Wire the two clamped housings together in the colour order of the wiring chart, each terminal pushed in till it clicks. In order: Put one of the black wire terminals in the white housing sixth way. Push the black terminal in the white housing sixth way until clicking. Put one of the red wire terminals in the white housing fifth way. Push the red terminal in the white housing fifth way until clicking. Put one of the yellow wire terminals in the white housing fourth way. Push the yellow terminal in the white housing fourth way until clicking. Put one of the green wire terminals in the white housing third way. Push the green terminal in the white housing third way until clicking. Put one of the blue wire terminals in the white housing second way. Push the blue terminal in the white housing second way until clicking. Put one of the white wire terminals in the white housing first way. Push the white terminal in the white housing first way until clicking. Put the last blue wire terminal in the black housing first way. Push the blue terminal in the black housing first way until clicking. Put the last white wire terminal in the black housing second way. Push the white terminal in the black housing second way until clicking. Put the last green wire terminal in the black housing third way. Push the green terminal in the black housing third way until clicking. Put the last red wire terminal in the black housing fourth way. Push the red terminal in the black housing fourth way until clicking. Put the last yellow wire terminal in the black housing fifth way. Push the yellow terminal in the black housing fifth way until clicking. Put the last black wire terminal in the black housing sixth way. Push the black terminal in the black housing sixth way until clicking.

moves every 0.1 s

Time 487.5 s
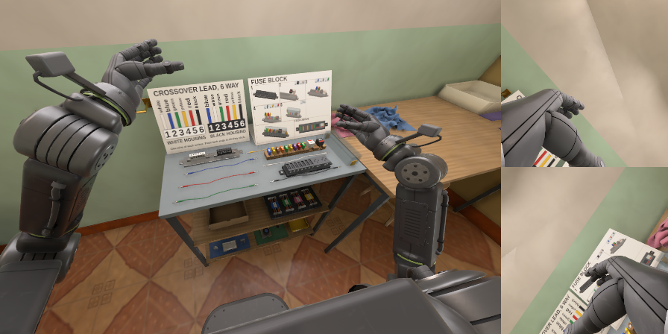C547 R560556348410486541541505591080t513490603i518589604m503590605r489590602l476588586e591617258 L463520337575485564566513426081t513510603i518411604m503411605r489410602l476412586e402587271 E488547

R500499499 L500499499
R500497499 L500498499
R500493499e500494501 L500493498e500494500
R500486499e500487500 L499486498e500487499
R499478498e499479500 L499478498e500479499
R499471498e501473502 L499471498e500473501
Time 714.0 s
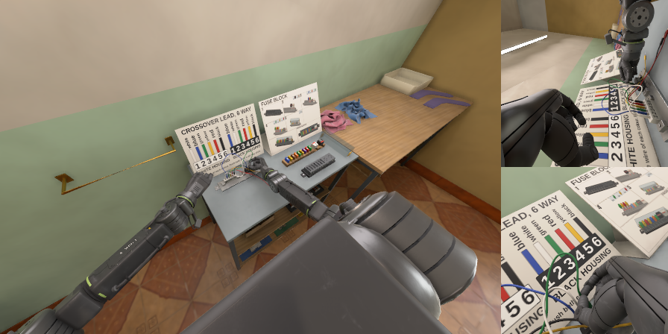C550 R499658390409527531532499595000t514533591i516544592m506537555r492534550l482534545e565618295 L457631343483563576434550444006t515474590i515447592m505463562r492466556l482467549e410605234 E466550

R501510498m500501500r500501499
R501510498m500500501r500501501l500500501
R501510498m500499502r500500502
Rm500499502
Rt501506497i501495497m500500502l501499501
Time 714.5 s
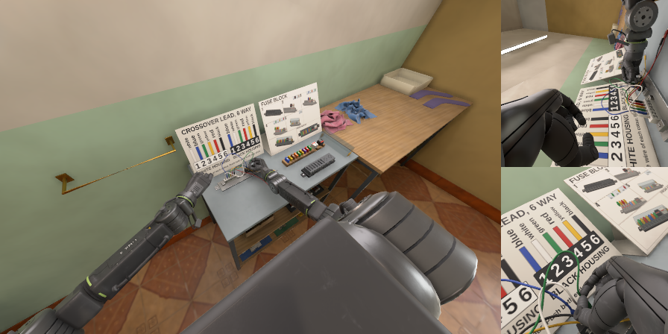C550 R499659390409527531532499595000t514533591i516543592m506537556r492535550l482534545e564618296 L457631344483563576434550444006t515474590i515447592m505463562r492466556l482467549e410605235 E466550

Ri501494496
Rt501507496
Rt501508496i501493496
hold
R500504499t501509495i500492495m500500499r500500499l500501499
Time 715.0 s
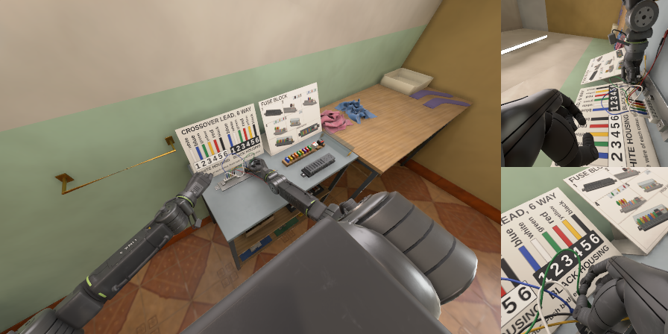C550 R499660390409527531532499595000t516533591i520543592m506537557r492535551l482533546e564618296 L457631344483563576434550444006t515474590i515447592m505463562r492466556l482467549e410605235 E466550

R499503499t500510495
R499503498t500511494i498491494
R500505497i500490493
R501505497
R503506498t502512493i502489492m500500499
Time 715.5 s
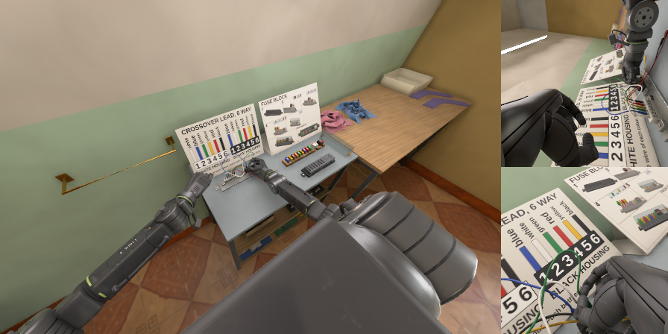C550 R499660390409527531532499595000t515533591i517543592m506537556r492535550l482534545e564618296 L457631344483563576434550444006t515474590i515447592m505463562r492466556l482467549e410605235 E466550

Rt502513492i502488492
R502506500i502488491r500500499l500500499
Rt502512493i502489493
R500507499t501509495i501493495
Rt501505498i501496498m500500501r500500501l500500501
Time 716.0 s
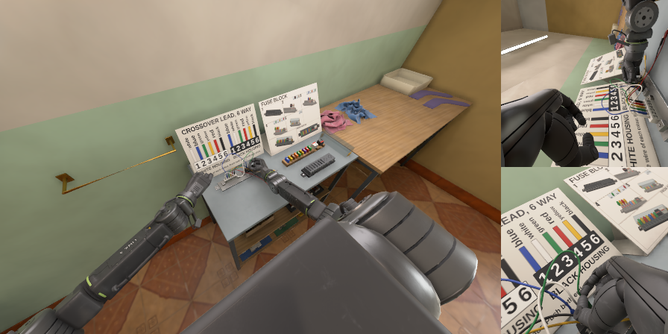C550 R499660390409527531532499595000t515533590i517543592m506537555r492535549l482534544e564618297 L457631344483563576434550444006t515474590i515447592m505463562r492466556l482467549e410605235 E466550

hold
Rm500500502r500500502l500499502
Rt500507497i499494497
Ri500493496
Rt500508496
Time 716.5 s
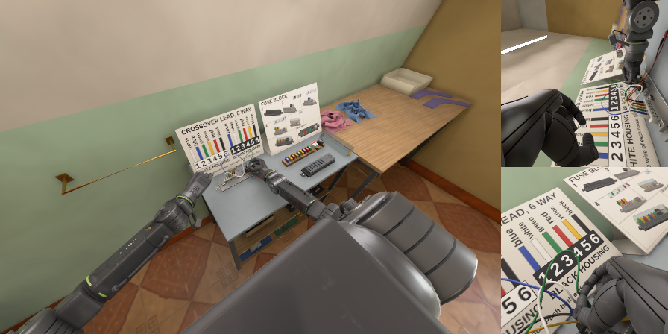C550 R499660390409527531532499595000t515533591i516544592m506537557r492535551l482533546e564618297 L457631344483563576434550444006t515474590i515447592m505463562r492466556l482467549e410605235 E466550

Rt500507497
R501505498t500505498i501495497
R501502498m500500501r500500501
R501499498l501500501
R501498499
R501496499
R501496499
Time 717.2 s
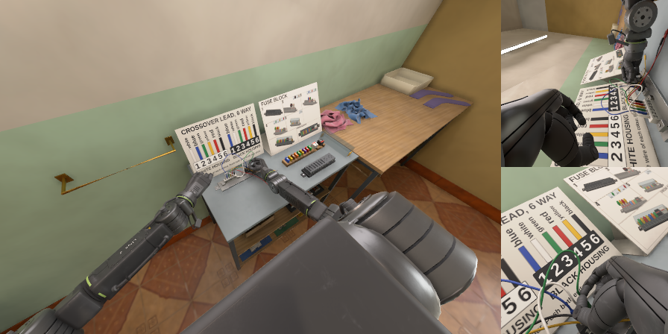C550 R499659389409528531532500595000t516533591i516544592m506537558r492535552l482533547e565618295 L457631343483563576434550444006t515474590i515447592m505463562r492466556l482467549e410605234 E466550

R500495498
hold
Rt500506497m500500499r500500499l500501499
Rt500507496i501494496m500500498r500500498
Ri501493496l500500498
Rt500508495i501492495m500500498r500500498l500500498
Rt500509495
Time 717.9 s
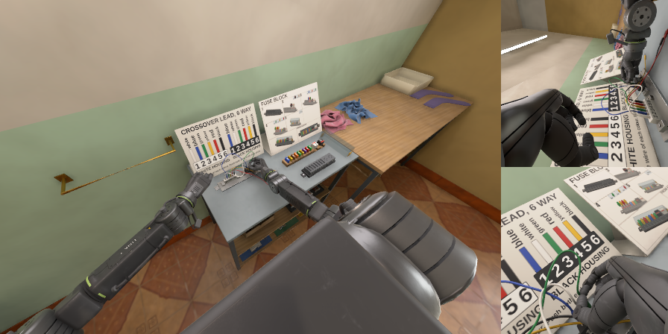C550 R499659389409528531532500595000t516533591i517543592m506537556r492535550l482534545e565618294 L457631343483563576434550444006t515474590i515447592m505463562r492466556l482467549e410605234 E466550

Ri501492494
Rt500506496i500495496m500500501r500500501l500500501
Rt499499498i499502498m500500504r500499504l501499502
R500498499t499494499i499508499r500499503l500499505
Rt500493500i499509500l500499504
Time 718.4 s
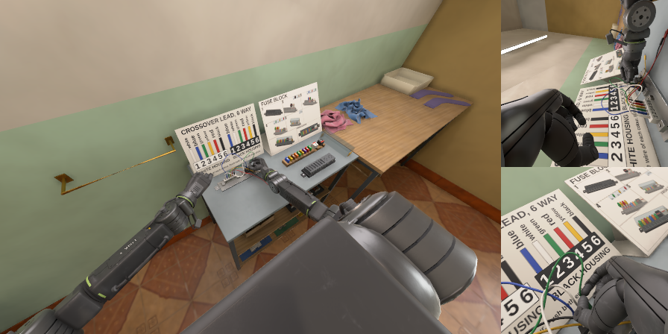C550 R499658389409527531532500595000t514531590i515548591m506537559r492534552l482533548e565618294 L457631343483563576434550444006t515474590i515447592m505463562r492466556l482467549e410605234 E466550

Rm500500502r500500502
hold
Rm500500503l500500501
R501499498r500500502
R505498497
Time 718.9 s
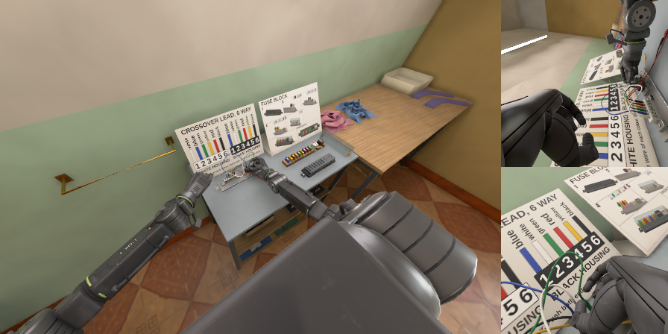C550 R499658389409528531532500595006t514526590i515553592m506537562r492534555l482533550e565618295 L457631343483563576434550444006t515474590i515447592m505463562r492466556l482467549e410605234 E466550

R511496496500499500500
R517492494500498498500
R523487493499498496500
R529478491497498490500
R534471487495498484500
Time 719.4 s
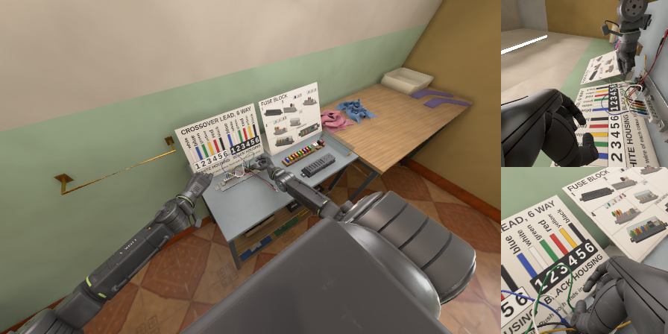C550 R507654387410534528530500595006t514526591i515553592m506537563r492534555l482533550e573616293 L457631343483563576434550444006t515474590i515447592m505463562r492466556l482467549e410605234 E466550

R532470480493502478500
R529473473491507473500i500499500
R526479469491512471500e493517454
R524485467491516469500e483518459
R522490466491519469500e478517466
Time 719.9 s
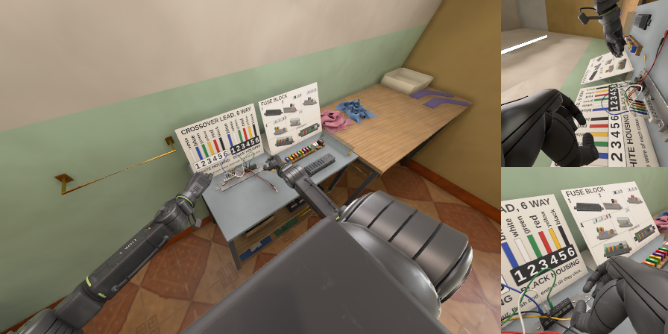C550 R519647377433567531540498591006t514526591i515552592m506537563r492534556l482533550e578618278 L457631343483563576434550444006t515474590i515447592m505463562r492466556l482467549e410605234 E466550

R520493466491520469500e474516472
R519498464491520470500e473514477
R518504463492520470500e473512481
R518516462492519471500e471512477
R518528462492518473500e471511475
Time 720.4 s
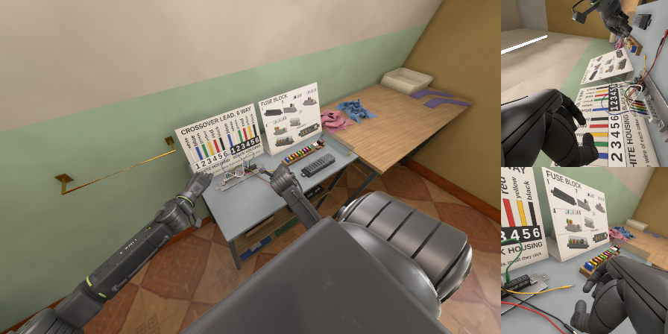C550 R528649363475590535560487579006t514526591i515552592m506537563r492534556l482533550e568623267 L457631343483563576434550444006t515474590i515447592m505463562r492466556l482467549e410605234 E466550

R516536465493515477500
R513537470495511482500
R508528480497507488500
hold
hold
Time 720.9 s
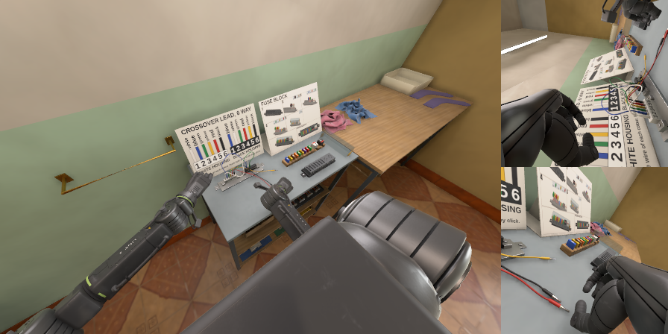C550 R534661354497595531567478571006t514526591i515552592m506537563r492534556l482533550e562625260 L457631343483563576434550444006t515474590i515447592m505463562r492466556l482467549e410605234 E466550

R500502498
hold
hold
hold
R501507504490500499500t500502500i500498500
R502515509480500499500t500502499i500498499
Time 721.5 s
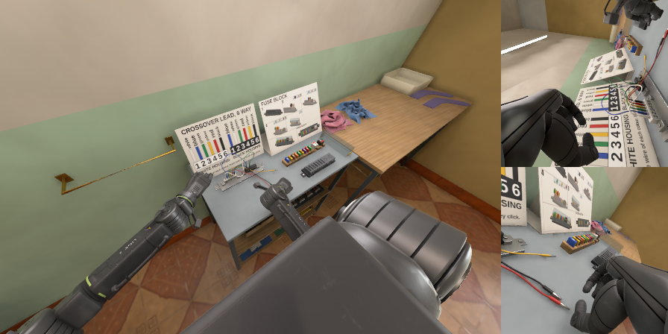C550 R534662355498596527567481572005t515527591i515551592m506537563r492534556l482533550e561626261 L457631343483563576434550444006t515474590i515447592m505463562r492466556l482467549e410605234 E466550

R503523512474500498500t501509496i502491496m500500498r500500498l501500498e476505531
R503525511475500499500t500503500i500497500m499500500r499500500l501500500e465505525
R501524506482499499500t501506498i501494498m500500499r500500499l500500499e468504515
R500520502t499497502i499502502m500500501r500500501l500500501
R500516499t500501499i500497499
